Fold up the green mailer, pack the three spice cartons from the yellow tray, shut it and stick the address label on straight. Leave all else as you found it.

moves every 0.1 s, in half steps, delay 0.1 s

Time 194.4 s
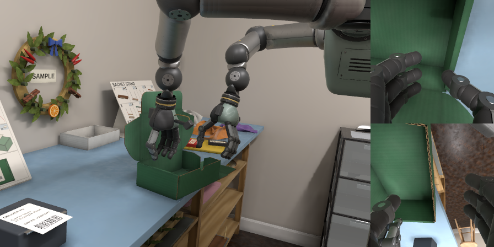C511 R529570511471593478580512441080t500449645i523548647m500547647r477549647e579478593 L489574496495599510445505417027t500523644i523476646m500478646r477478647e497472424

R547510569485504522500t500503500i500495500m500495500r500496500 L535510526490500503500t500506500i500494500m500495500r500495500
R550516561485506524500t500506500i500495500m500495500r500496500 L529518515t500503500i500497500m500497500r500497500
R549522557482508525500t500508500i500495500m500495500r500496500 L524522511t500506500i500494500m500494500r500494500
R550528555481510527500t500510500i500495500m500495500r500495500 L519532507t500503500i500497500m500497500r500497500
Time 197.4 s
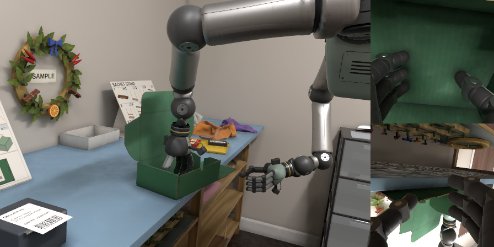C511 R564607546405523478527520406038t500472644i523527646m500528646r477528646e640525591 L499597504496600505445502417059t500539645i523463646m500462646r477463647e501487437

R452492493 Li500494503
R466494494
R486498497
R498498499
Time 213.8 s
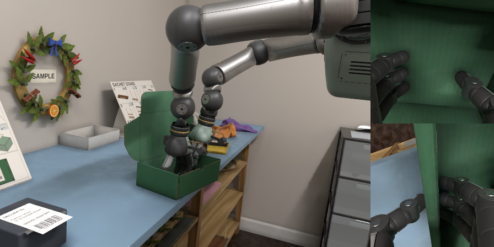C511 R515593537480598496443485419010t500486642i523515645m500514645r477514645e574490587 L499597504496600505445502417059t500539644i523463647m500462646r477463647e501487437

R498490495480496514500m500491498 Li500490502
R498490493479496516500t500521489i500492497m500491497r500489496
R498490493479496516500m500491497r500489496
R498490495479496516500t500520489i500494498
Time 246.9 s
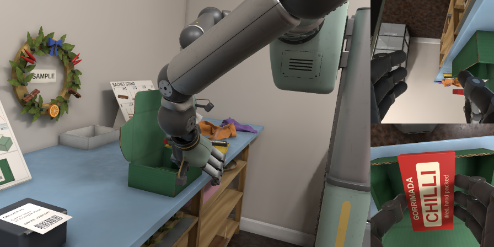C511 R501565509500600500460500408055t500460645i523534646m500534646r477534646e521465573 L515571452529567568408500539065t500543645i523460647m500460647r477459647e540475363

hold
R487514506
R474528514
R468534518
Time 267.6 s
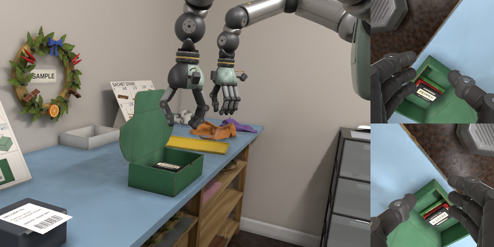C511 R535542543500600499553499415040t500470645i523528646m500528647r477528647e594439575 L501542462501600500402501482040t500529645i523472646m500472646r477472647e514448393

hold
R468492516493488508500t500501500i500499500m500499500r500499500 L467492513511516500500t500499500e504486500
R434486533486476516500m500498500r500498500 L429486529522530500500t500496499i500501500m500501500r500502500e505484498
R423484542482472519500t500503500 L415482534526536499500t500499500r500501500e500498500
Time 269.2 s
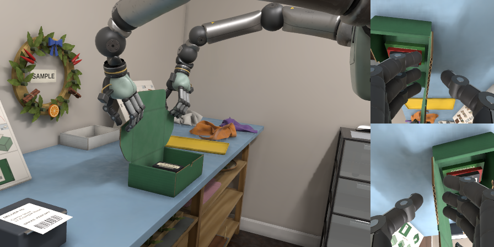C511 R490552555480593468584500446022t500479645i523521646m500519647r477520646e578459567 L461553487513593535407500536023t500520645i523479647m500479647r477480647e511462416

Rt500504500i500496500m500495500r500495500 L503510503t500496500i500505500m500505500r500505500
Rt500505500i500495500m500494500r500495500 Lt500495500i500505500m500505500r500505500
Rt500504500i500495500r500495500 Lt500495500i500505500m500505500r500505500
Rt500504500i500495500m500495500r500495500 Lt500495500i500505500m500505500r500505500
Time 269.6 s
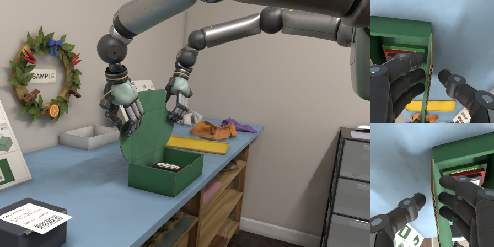C511 R489554555480593468584500446012t500484645i523516647m500514647r477514647e578460567 L460554488513593535407500536013t500516645i523484647m500485647r477485647e511463416

Rt500504500i500495500m500494500r500495500 Lt500495500i500505500m500505500r500505500
Rt500504500i500495500r500495500 Lt500495500i500505500m500505500r500505500
Rt500504500i500495500m500494500r500495500 Lt500495500i500505500m500505500r500506500
R503500499t500504501i500495500m500495500r500494500 Lt500495500i500505500m500505500r500506500
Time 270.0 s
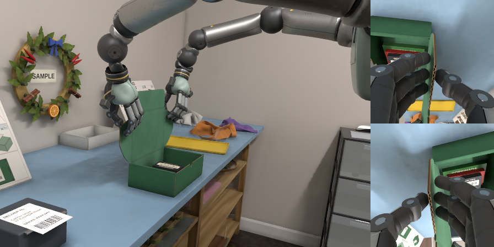C511 R489554555480593469584500446002t500488645i523511647m500508647r477509647e578460567 L461554488513593535407500536003t500510645i523490647m500490647r477490647e511463416

Rt500504501i500494500 Lt500495500i500505500m500505500r500501500
Rt500499500i500494500m500499500r500499500 Lt500496498i500502499m500502499r500503498
Rt500510495i500496498m500494497r500494497 Lt500486493i500507497m500507497r500508496
Rt500520489i500492495m500488494r500489494 Lt500477486i500511494m500512494r500514494
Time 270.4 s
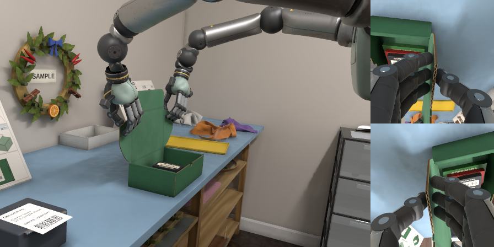C511 R489554555480593468584500446000t500489645i523506647m500506647r477507647e578460567 L461554488513593535407500536000t500509645i523492647m500492647r477492647e511463417

Rt500527483i500489493m500485492r500485492 Lt500475484i500513493m500514493r500515493
Rt500525485r500486493 Lt500475484i500514493
Rt500525485m500485493 Lt500475485
hold
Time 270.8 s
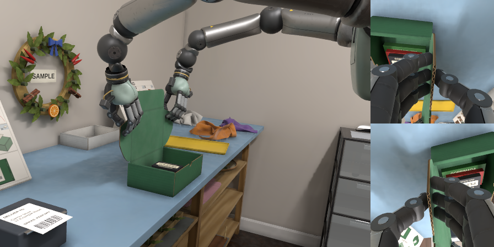C511 R489554555480593468584500446000t500491644i523506646m500506646r477506646e578460567 L461554488513593535407500536000t500508644i523493646m500493646r477493646e511463417

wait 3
R504496500 L504496495
R504494500
hold
hold
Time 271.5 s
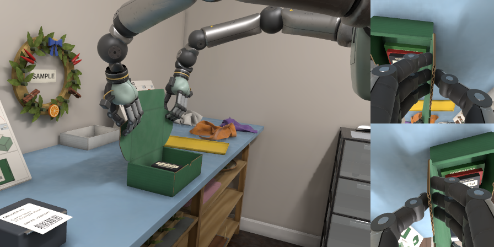C511 R489554554480593468584500446000t500491644i523506646m500506647r477506646e578459567 L461554488513593535407500536000t500508644i523493646m500493646r477493646e511462416

R504498500
R504498500500504500500 L504498495500498500500
R510498495498524499500 L511500493498474499500
R517496489497550497500 L522498493497446497500
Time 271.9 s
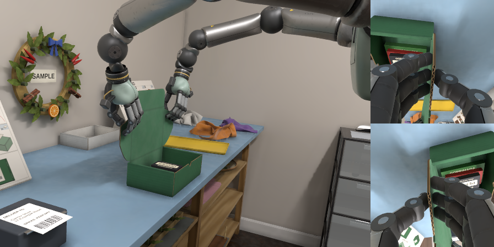C511 R490554554478592469580499440000t500491644i523505646m500506647r477506646e580460569 L461554488511593536404500529000t500508644i523493646m500493646r477493646e511463413

R521496484495562496500 L528496493500432494500
R518494481495564496500e523508524 L527496495502430494500
R514496480493564495500i500490496r500485493e517510517 L525498501502430494500
R508496478493566497500e509514510 L526498505503430493500i500512495r500516493
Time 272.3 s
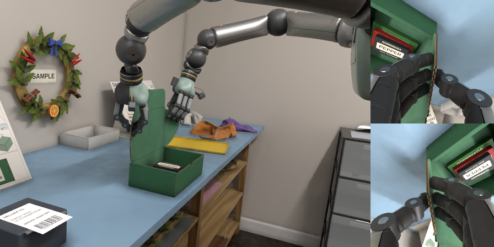C511 R493553551469592477550495413000t500491644i523505645m500506647r477507647e585461575 L466554487498593538401504484000t500508644i523494646m500493646r477492647e510465401

R507500477493564497500e504516506 L524498509503430493500
R505498476492564499500e501514503 L523498513504430495500
R503496475493564502500e493512495 L522498517506432496500
R501496475493564502500e485510488 L521496518508430495500e496510522
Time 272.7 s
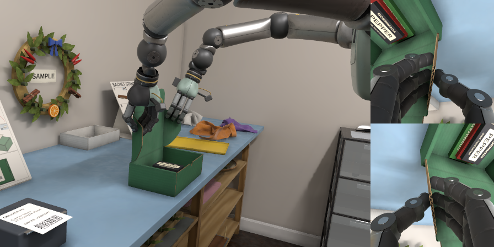C511 R494554547462592489503489401000t500491644i523505646m500506647r477507647e588463578 L470554489483592535423510437000t500508644i523494646m500493646r477492647e510468396

R497498473493562502500 L518496522508430496500
R497500473492560505500 L518500520509436499500
R518510475495534519500 L530510505517462511500
R541520475501504537500 L547520488527494525500
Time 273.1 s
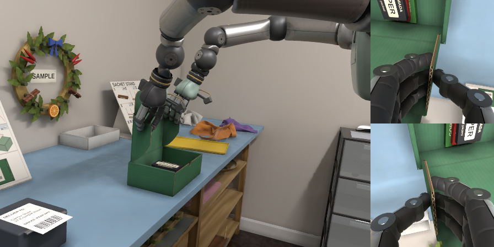C511 R493554543457590502461483409000t500491644i523506646m500506647r477505646e585465575 L473554492468590529460516410000t500508644i523493646m500493646r477493646e510471400

R557528474504490546500 L558528477530510533500
R557532472506486547500 L558534477532514535500
R549538478506486541500i500487494m500484492 L548540481529514532500
R539542481506486536500 L540546483524514528500e536574426
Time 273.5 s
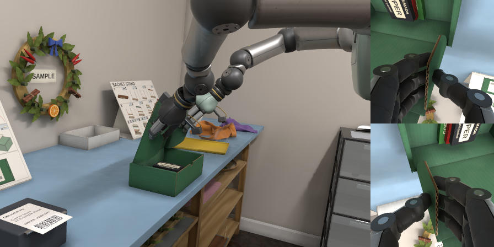C511 R504560538428569502475476406000t500492644i523508647m500506647r477504646e604478589 L484561488449569551449524417000t500507644i523493647m500493646r477493646e515483377

R532544484506486534500e561580514 L533548487520514527500t500476486i500514493m500514493r500514494e540584440
R528548487508486535500t500523487i500485492r500488495e556594504 L526554486517514528500e541584460
R526552488509484533500e546596492 L524558488517516528500i500516491r500513495e539584476
R521558491512482537500e531596480 L517564489518516532500
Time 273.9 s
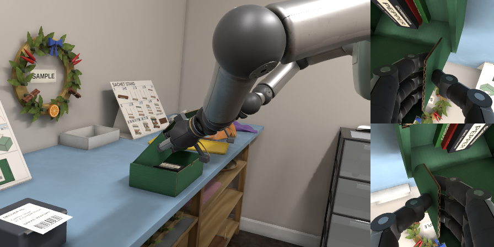C511 R510569536413549498489477403000t500492643i523508648m500506647r477504646e616496590 L490569485441548565437523426000t500506643i523492648m500492647r477493646e524500367

R517560494512484537500 L512566490518516532500
R501518496503490510500 L501524498504510508500t500479488m500516492r500516493
R487470500494498476500 L491478507487502478500
R487454501493502474500 L491462507486498475500
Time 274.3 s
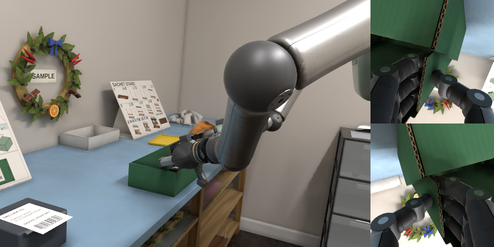C511 R511573536410543494496478402000t500492643i523508647m500506647r477505647e619501589 L490573484442543570432522430000t500506643i523492647m500492647r477492647e526504366

R497476497497500486500 L499480502492498488500
Rt500522488i500485492m500482491r500486492
hold
Rt500520490i500486493m500484492r500487493 Lt500481490i500515492m500515493r500515493
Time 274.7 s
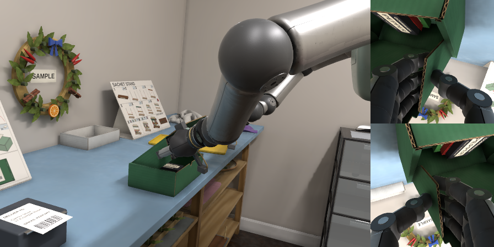C511 R511570536413549494493477403000t500492643i523507647m500506647r477505647e619497591 L490570484444548567434523428000t500506643i523492647m500492647r477492647e525501365

Rt500509496i500494497m500493497r500494497 Lt500491496i500507497m500507497r500507497
Rt500499500i500500501m500501500r500500501 Lt500501500i500499500m500500501r500499500
Ri500501500r500501500 Lm500499500
Rr500501500 Lt500501500r500499500
Rt500500499i500501499m500501499r500501499 Li500499500m500499499
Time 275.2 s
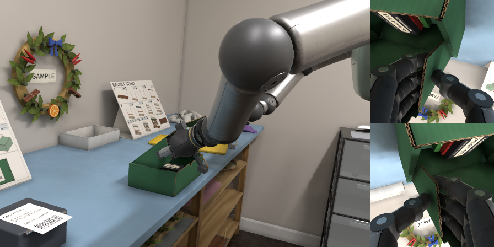C511 R511570536413549494494477403001t500489644i523509647m500508647r477507647e619497591 L490570484444548567434523429000t500508643i523490647m500490647r477490648e525501365

Rt500499500i500502500m500502500r500502500 Lt500502500i500498500m500498500r500498500
Rt500495500i500506500m500506500r500506500 Lt500506500i500494499m500494499r500493499
Rt500490501i500508500m500510500r500510500 Lt500511501i500493500m500493500r500490499
Rt500488501m500508500 L502500501t500513501i500494500r500493499
Rt500489501 Lt500510501i500497500m500497500r500497500
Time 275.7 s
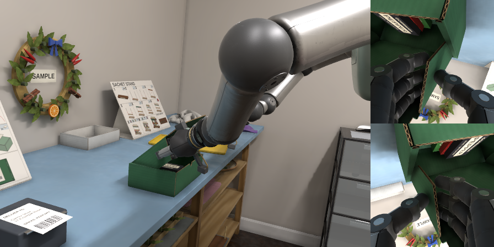C511 R511570536413548494494477403013t500483644i523515647m500514647r477513647e619497591 L490571485444548568434523429012t500515644i523485647m500484647r477484647e525501365

Rt500495501m500502500 Lt500503501
R504498500t500497500i500502499m500502499r500503499 Lt500501501i500498500m500498500r500499500
R523488502t500499500i500503499m500503499 L513486481i500497500m500497500r500498500
R550474508t500501500r500503500 L528472459i500498500m500499500r500499500
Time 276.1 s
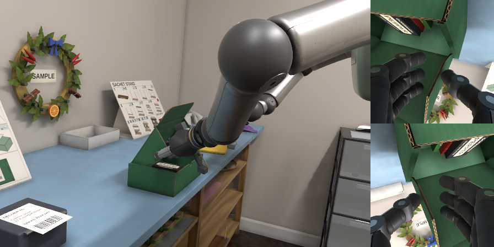C511 R511570536413548494494477403023t500476645i523518647m500517647r477517647e619497591 L490571485444548568434523429020t500521645i523483647m500482647r477482647e525501365

R570460518t500499500i500504500m500504500r500504500 L536460437t500503500i500496500m500496500r500496500
R579454523t500500501 L536454426
R557466519t500499500r500503500e556470515 L525466445
R522486508t500501500 L510486478
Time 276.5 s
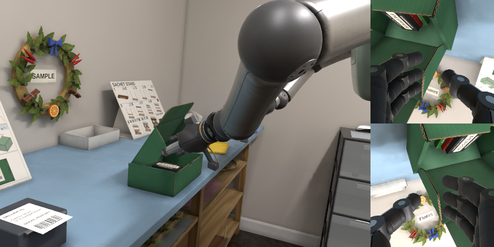C511 R526562540413548494494477403028t500476645i523522646m500522646r477521646e635490596 L497562471444548567434523429027t500523645i523478647m500478647r477478647e532494350

Rt500500499
hold
hold
hold
